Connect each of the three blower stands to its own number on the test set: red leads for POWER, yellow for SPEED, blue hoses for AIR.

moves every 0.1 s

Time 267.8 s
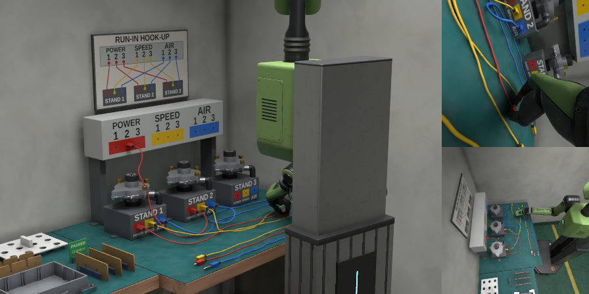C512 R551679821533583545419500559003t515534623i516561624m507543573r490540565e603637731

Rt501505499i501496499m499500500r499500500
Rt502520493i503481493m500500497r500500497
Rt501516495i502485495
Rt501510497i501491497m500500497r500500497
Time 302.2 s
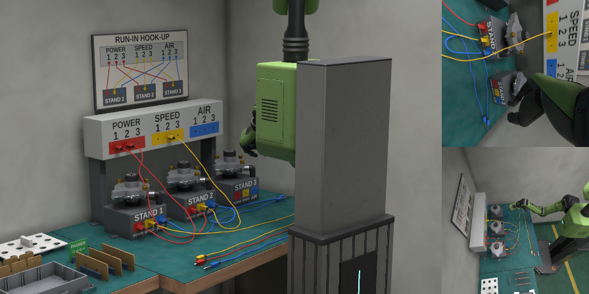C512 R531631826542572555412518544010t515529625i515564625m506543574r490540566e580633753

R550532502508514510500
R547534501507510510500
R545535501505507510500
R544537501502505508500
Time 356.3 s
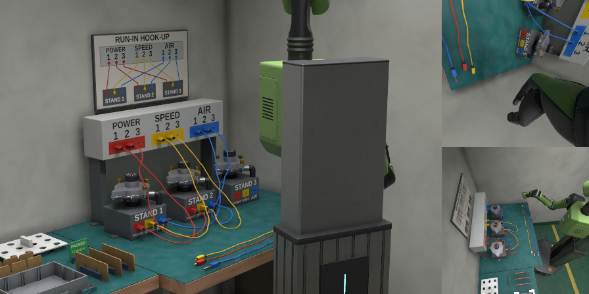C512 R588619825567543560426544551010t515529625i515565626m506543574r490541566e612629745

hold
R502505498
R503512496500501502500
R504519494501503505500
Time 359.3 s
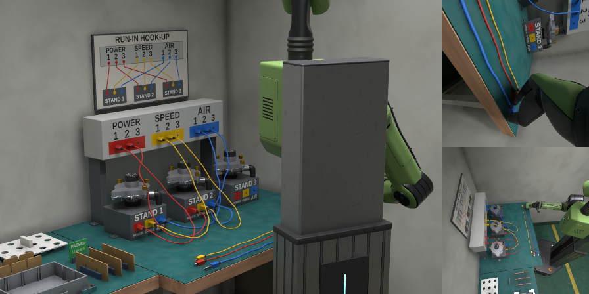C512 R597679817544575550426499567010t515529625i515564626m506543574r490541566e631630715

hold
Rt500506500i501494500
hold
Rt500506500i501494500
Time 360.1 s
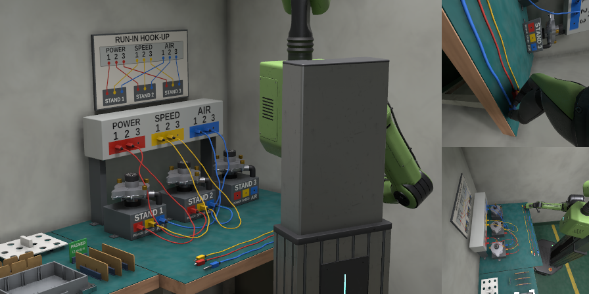C512 R597679817544575550426499567000t515535624i516557625m506543572r490541564e631630715

Rt502517494i503485494m500500497r500500497
Rt501512496i502489496m500500497r500500497
Rm500500497
R499496500m500500497r500500497
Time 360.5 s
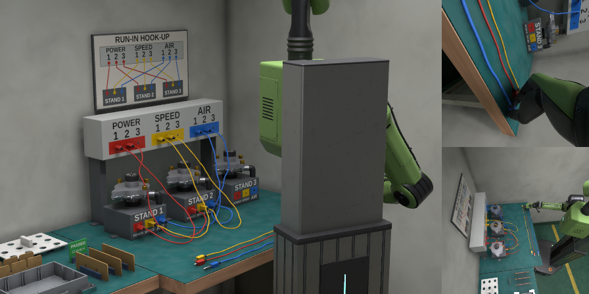C512 R597679816544575550426499567000t515535624i516558625m506544568r490541560e631630715

R498490499m500500497
R497481497500500499500m500500497r500501497
R496472495501499498500
R494466493501496493500t502512496m500500497r500501498
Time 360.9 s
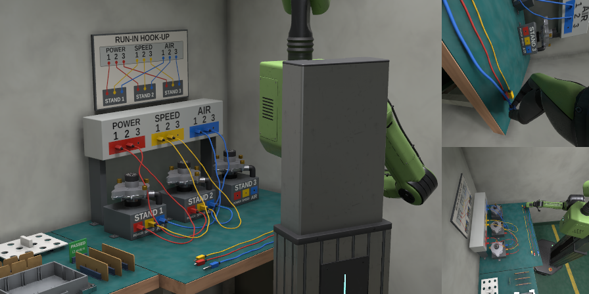C512 R596669815546573551425501566001t515535624i516558625m506544565r490542557e634628715

R490464491501492486500
R486470492500488482500t502514495i502486495m500501498r500501499
R482482494500486481500
R479494499499486483500t502512496i502488496
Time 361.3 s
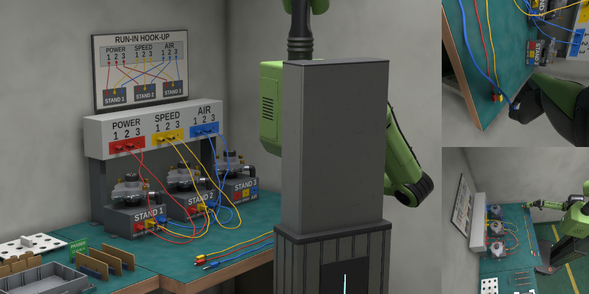C512 R590658812553559561417521551001t515535624i516558625m507545563r490543556e631630716

R478500504498486484500
R478503509497486484500
R476505512497485484500
R475505514498484484500t502515495i503485494
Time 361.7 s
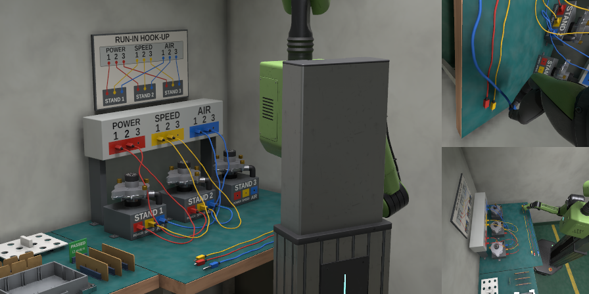C512 R579659817551549571416543531001t515535624i516558625m507545563r490543556e615637717

R476505516498483484500t502518494i503482493
R476506518497482483500t503521492i503480491
R476506518497481482500t503523491i503477490
R476506518497480482500t504526489i505475488
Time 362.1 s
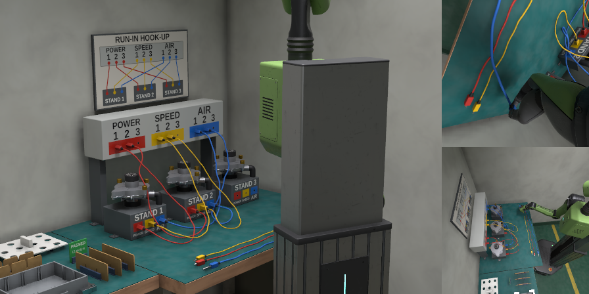C512 R569661825541539582425566507000t515536624i518558625m507545563r490543556e600641723

R477506519498479482500t504527488i505474487
R478506519498479482500
R478507518498479483500
R478508519498478483500
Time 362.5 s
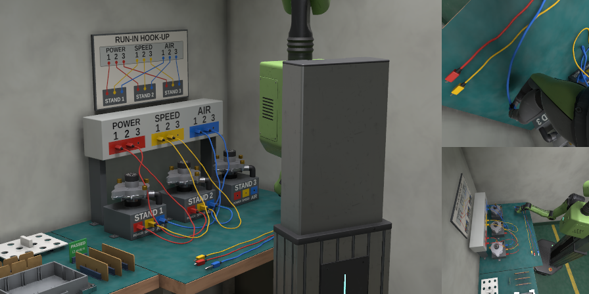C512 R558664834522533592447583483000t515536624i516558625m507545563r490543556e589640731

R478508520498478483500
R475509522499478485500
R472512525499479487500
R472513525499484491500
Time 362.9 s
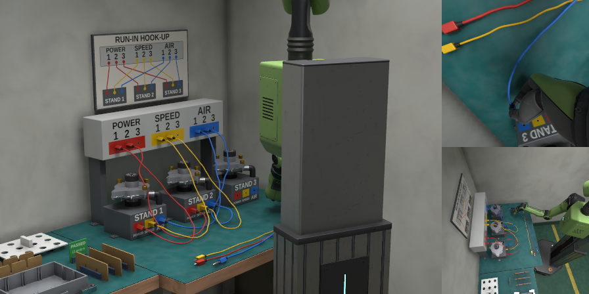C512 R546669844499531595474592470000t515536624i516558625m507545563r490543556e579636740

R474511523499492497500
R478507518499497500500
R484503512499498501500
R491501507
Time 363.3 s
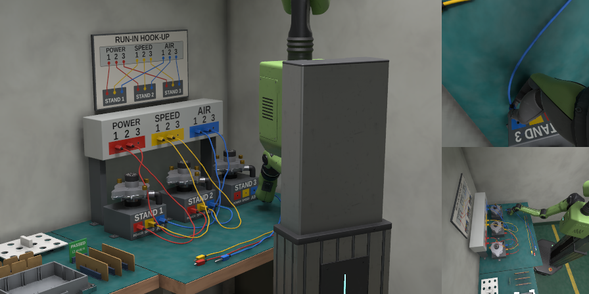C512 R538672851494532594476591467000t515536624i516558625m507545563r490543556e571631748

R496500503t503519493i504480492
Rt502511497i502488496r499501499
hold
Ri498487495
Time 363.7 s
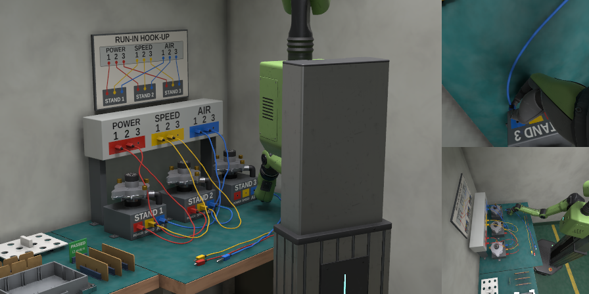C512 R537672852494532594476591467001t515535624i516558625m507545563r489544555e571630749

Rt503512496i501488495
hold
R500500500501500501500
R499501499506503505500
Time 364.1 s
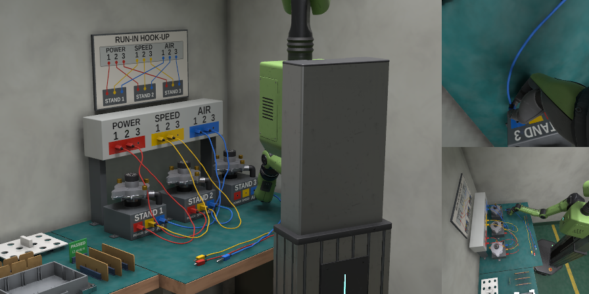C512 R537672852494531595474592469001t516535624i516558625m507545563r489544555e571630749

R499502498510505510500
R500502498507504507500
hold
R499500501501500500500
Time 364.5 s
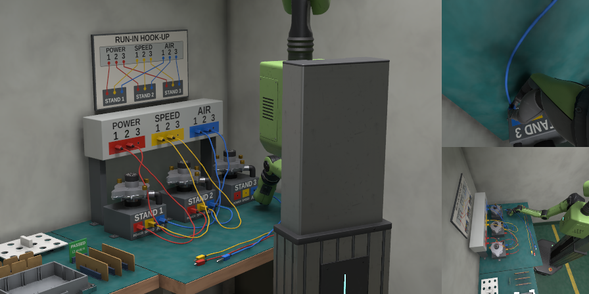C512 R537672851497523597465591478001t516535624i516558625m507545563r489544555e572633745

R498500502
R497500503500500500500
R496499503
R495500503499500500500
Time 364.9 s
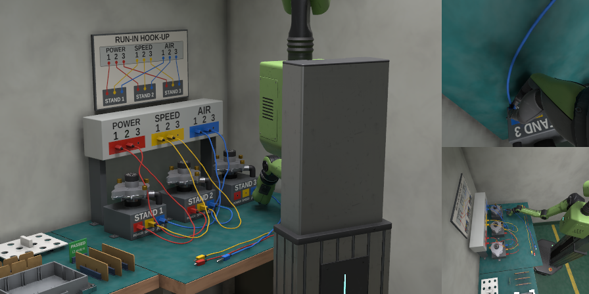C512 R536672853496523597465591477001t517535624i516558625m507545563r489544555e572632746

R496500503
R497499503t499513495i502486495r500500501
Rt498516494i502483494
Rt499519493i503481493
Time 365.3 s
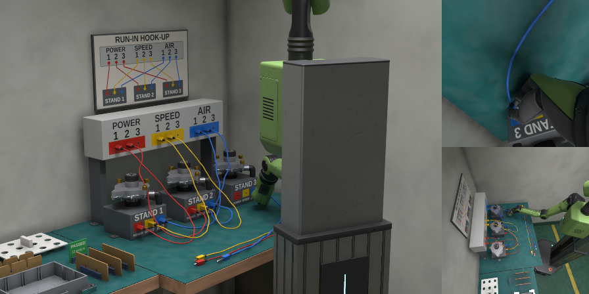C512 R536673853496524597465591477000t517536624i516558625m507545563r489544556e571631747

Rt500521492i504478491
Rt500525490i504474488
R500498500t500526489i505473487
R502498498501500500500
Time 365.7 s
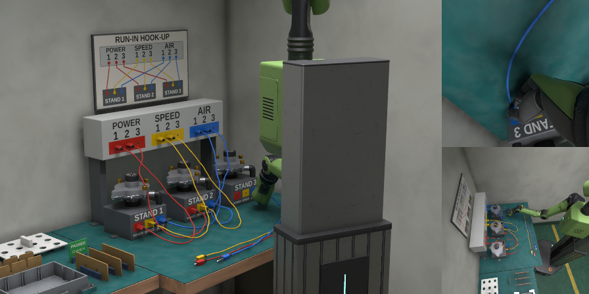C512 R536672853496523597465591477000t516537624i516558625m507545563r489544556e571632746

R504499497501500500500
R504500496t501518493i504480492
Rt500511496i502487495r500500499
R502500499
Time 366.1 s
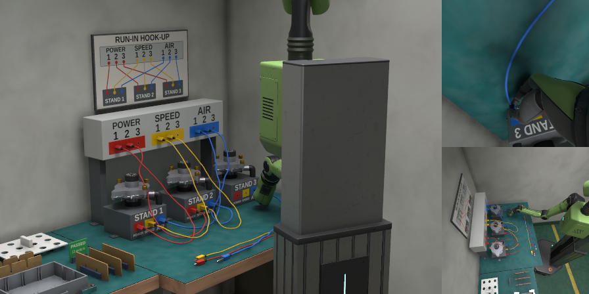C512 R537672851496522597465591478001t514536624i517558625m507545563r489544555e572633745

Rt502511496
R501500500500500500500
hold
hold
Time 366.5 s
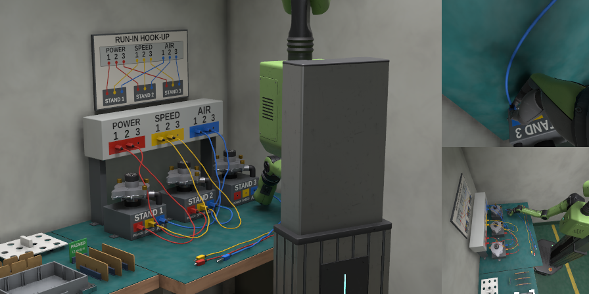C512 R537672851497522597465591478001t514535624i516558625m507545563r489544555e573633745

R498498501498498497500
R498497502496496495500
R497497503497497496500
R497499503498499499500
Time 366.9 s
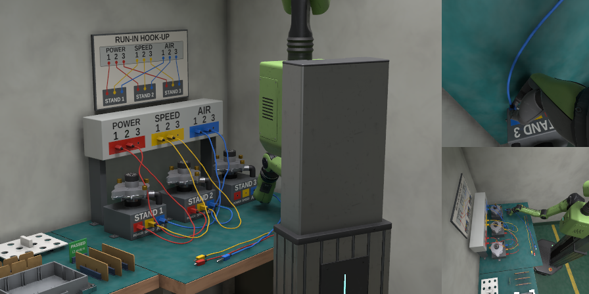C512 R536671852494526596471592473001t514535624i516558625m507545563r489544555e572631747

R496500503
R496500503
R497499503t502515495i502485495r500500501
Rt502518494i503483494
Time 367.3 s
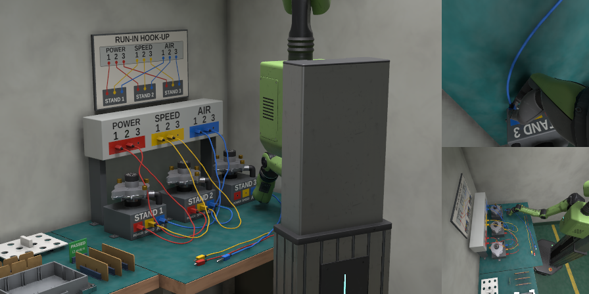C512 R536672853495527596471592472001t516535624i516558625m507545563r489544556e571630748

Rt502521493i504480492
Rt502523491i505477490
Rt502525489i503474487
Rt503521491i501476489
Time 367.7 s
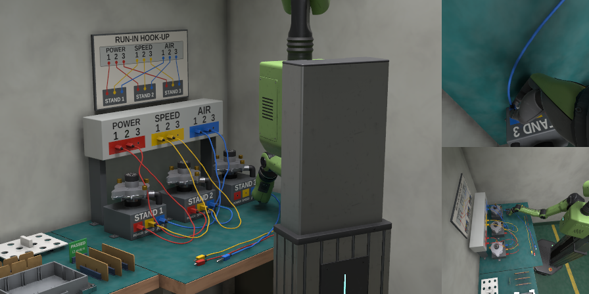C512 R535672853494527596471592473000t514536624i516558625m507545563r489544556e570630748

Rt504514495i503484494r500500499
Rt504511497i502488496
R502500497i500487495
R505500495
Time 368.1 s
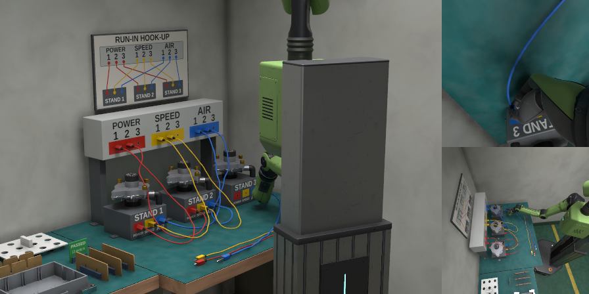C512 R536672853494527596471592473001t515535624i516558625m507545563r489544555e570631748

R506500495i501488495
R505500496501500500500
R502500498
hold
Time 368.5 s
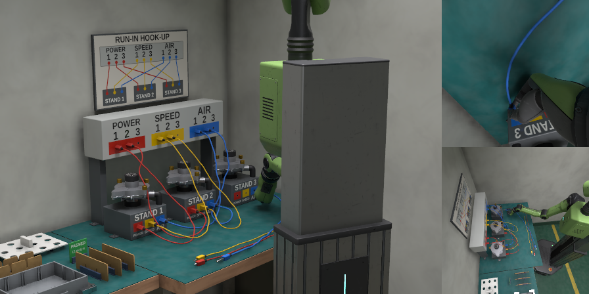C512 R537671851495526596471592474001t517535625i516558625m507545563r489544555e572632746

hold
Rt500513495i502488496r500500501
hold
hold
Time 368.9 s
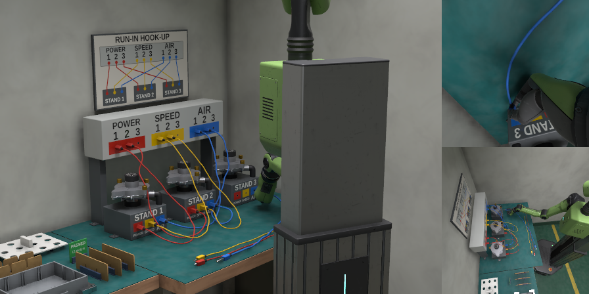C512 R537671851495526596471592474001t516536624i516558625m507545563r489544556e572632746

hold
hold
R501503500497498497500
R502504501495497494500
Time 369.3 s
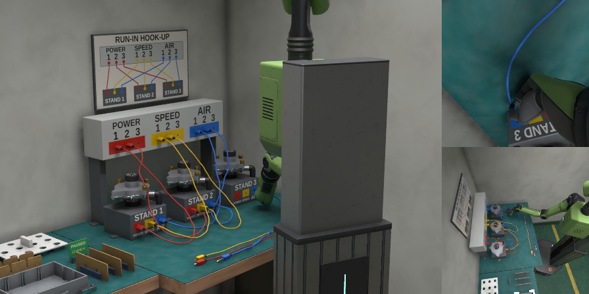C512 R537672851494529596474592471001t516536624i516558625m507545563r489544556e572632747

R501502501496498496500
hold
R499500501
R498500502
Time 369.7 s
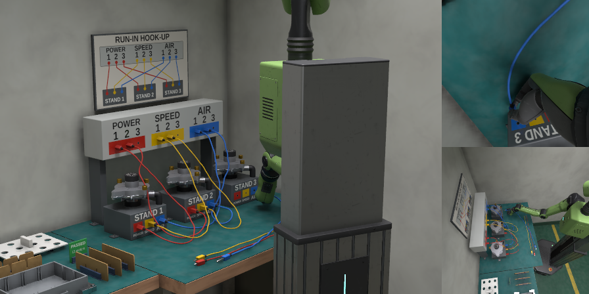C512 R537673852494531595477592468001t516536624i516558625m507545563r489544556e571630749

R496500503
R496500503
R496499504499500500500t501511497
R496500503
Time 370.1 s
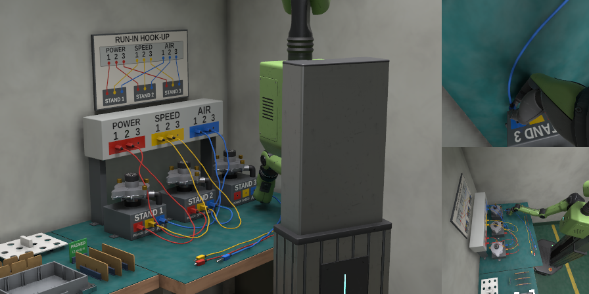C512 R536673853493532594477592467001t516536624i516558625m507545563r489544556e570629750

Rt500513496i502485495
R497499502t500516494i503483493
Rt500519493i504480492
Rt500521492i504478490
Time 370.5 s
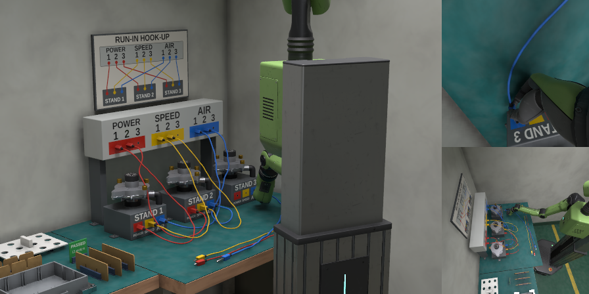C512 R536673853493532594477591467000t517536624i519558625m507545563r489544556e570629751

Rt501525490i504474488
R501500499501500500500t501526489i502473487
R503500497
R504500497
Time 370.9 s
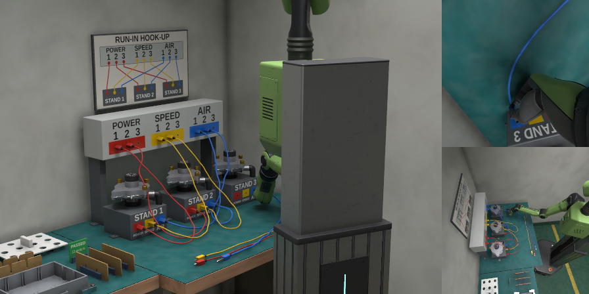C512 R536673853493531595477592468000t515536624i516558625m507545563r489544556e570630750

R504500496500500499500t502519493i504480492
Rt501511496i502488495r500500499
R502500499
Rt503511496
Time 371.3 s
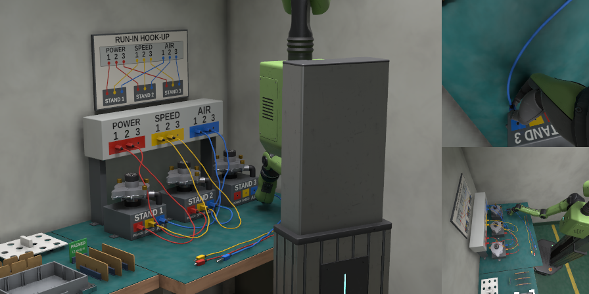C512 R537673852493531595477592468001t514535624i517558625m507545563r489544555e571630749

Ri501488496
hold
R499500500
hold
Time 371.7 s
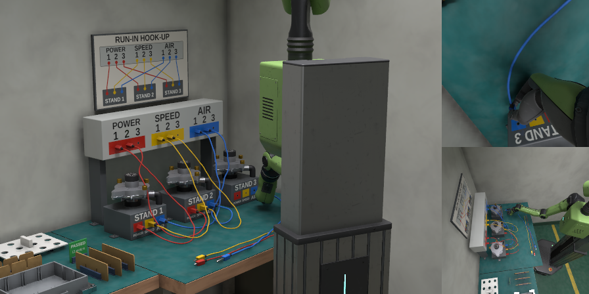C512 R538673852493531595477592468001t515535624i516558625m507545563r489544555e571630749

R499499500501500500500
R499499498504500502500
R498499497507500504500
hold
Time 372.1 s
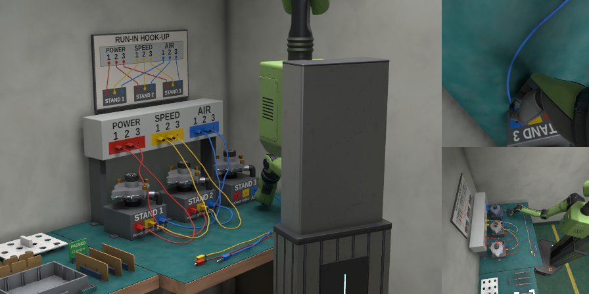C512 R537672851492525597474593474001t515535624i516558625m507545563r489544555e572632746

R499499499
R498499501
R498500502
R497500503
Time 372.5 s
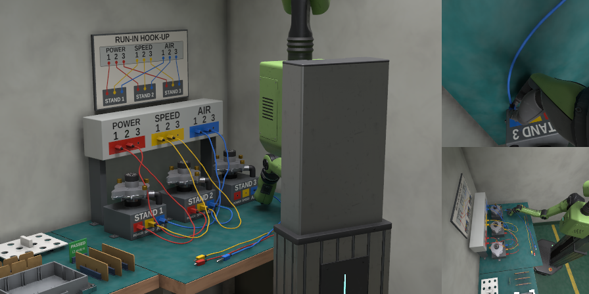C512 R536672852492525597474593474001t515535624i516558625m507545563r489544555e572632746

R496500503
R496500503500500501500
R496499504
hold
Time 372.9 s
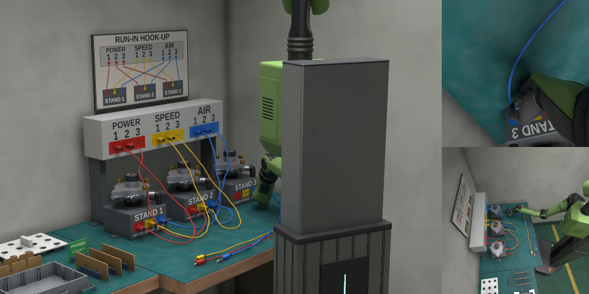C512 R535672853492525597473593474001t515535624i516558625m507545563r489544555e571631747

hold
hold
R498499503t502514496i503485494r500500501
R496499507t502517494i503482492
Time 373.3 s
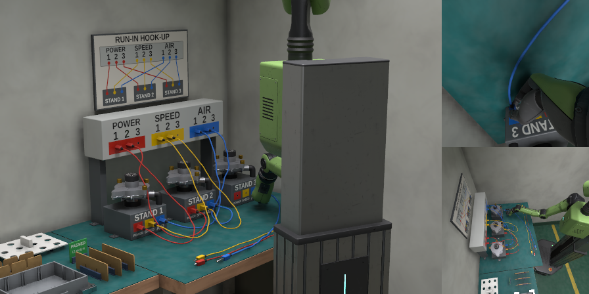C512 R534672854492525597473593474001t515535624i517558625m507545563r489544556e570630748

R494498508499500500500t502518494i503481492
R493497507499500501500t503520493i503480492
R492496508t503525490i504477489
R492496508t504528488i506473487
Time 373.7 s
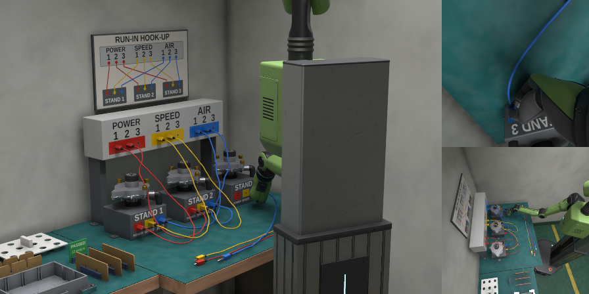C512 R532672856492527596472592472000t516536624i517558625m507545563r489544556e568628751

R493494508t503531485i506469483
R493494509t503534482i506466480
R492493510501500501500t504537480i508463477
R491493510
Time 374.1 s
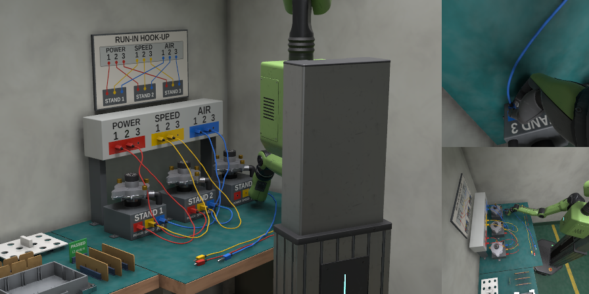C512 R532672857492528596472592471000t517537624i517558625m507545563r489544556e567627753

R491492510t504537480i507463478
R492492510
R493493509
R493493509502500501500
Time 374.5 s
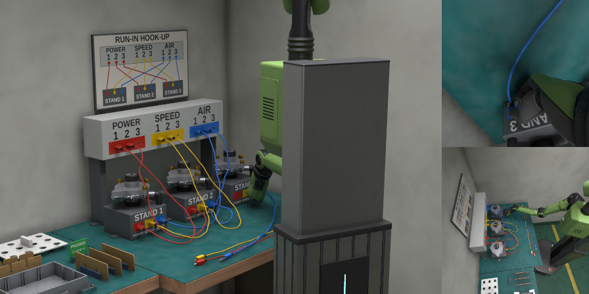C512 R530672858492528596472591471000t517538623i517559625m507545563r489544556e566625754

R493493508
R493494508
hold
R494495507
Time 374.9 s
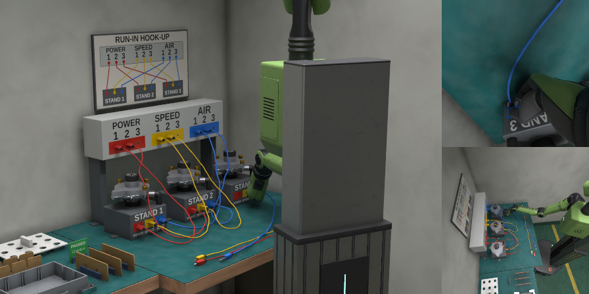C512 R530672858492528596472591471000t517538623i517559625m507545563r489544556e566625755

R496497505
R498499503
R500500501
R501501499
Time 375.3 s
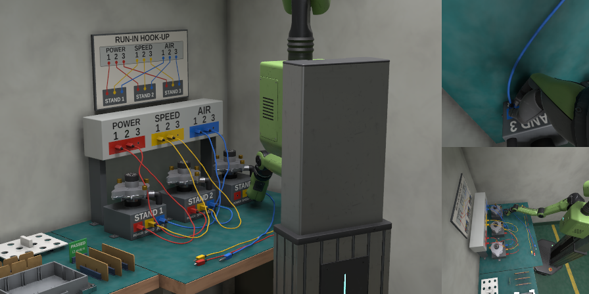C512 R530672858492527596472592472000t516537624i516558625m507545563r489544556e566626754

hold
R501500500
hold
R501500500t505534481i507465480
Rt503527487i505472486m500501499r500500499
Rt502520492i503479491m500501498r500500498
Rt501511497i501489497m500500499r500500499
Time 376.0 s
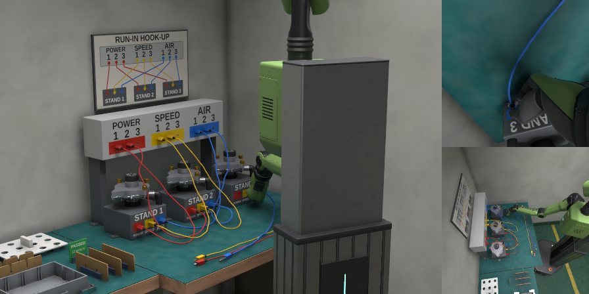C512 R530672858492527596472592472000t515537624i516558625m507545562r489544555e567626753

Rt500501500i501500500m500499501r500500501
Rt500499500i500501500
R500500500t501498499i500502499
Rt501497499i500502499
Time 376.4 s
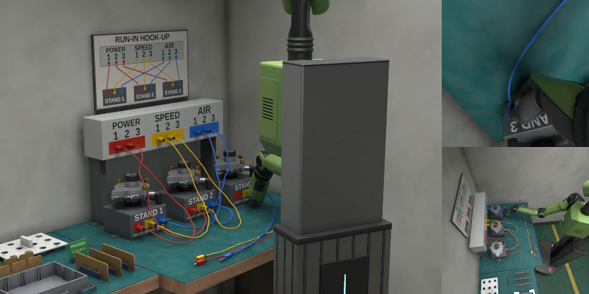C512 R531672858492526596471592472003t515535624i516561625m507544563r489544556e567626753

hold
R500499497t500499500i500501500
R500498493t500498501i500500501m500500504r500498504
R501495487m500499504r500499505
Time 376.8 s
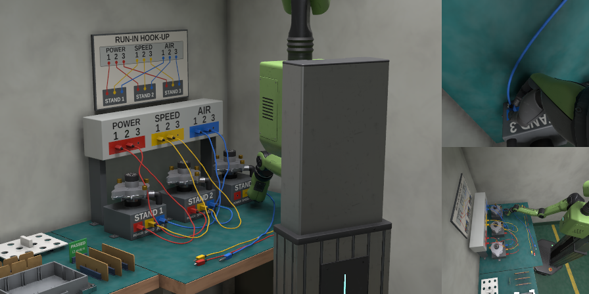C512 R531672856492527596471592472006t516532624i516563625m507544564r489543557e567627752

R504490483m500499508r501499505
R509484478500501501500i499500500m500500505r501499505
R514475475501503502500m500500503r500499504
R520466474502508506500m500500502r500499504
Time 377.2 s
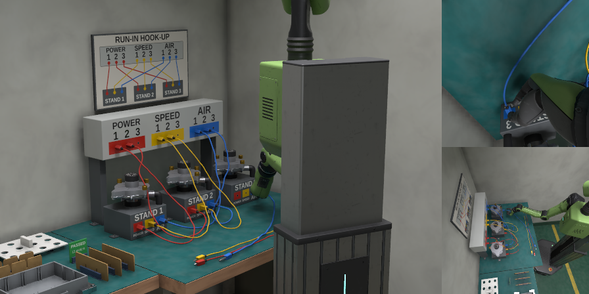C512 R534666849493527596470591473007t515531624i515563626m507544570r490541563e572634743

R525459474502514511500r500499502
R527457475501518515500m500500502
R527457476501521517500m499500502
R528457478502521518500m499500502
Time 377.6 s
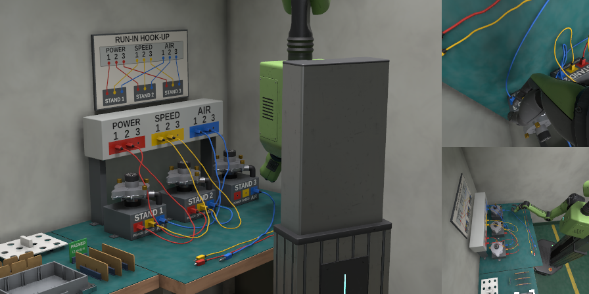C512 R545648837509525596449584483007t515531624i515563626m507543572r490540566e580638735

R528457479503521518500
R529457480503521519500
R530457481504521519500
R531459483505520518500
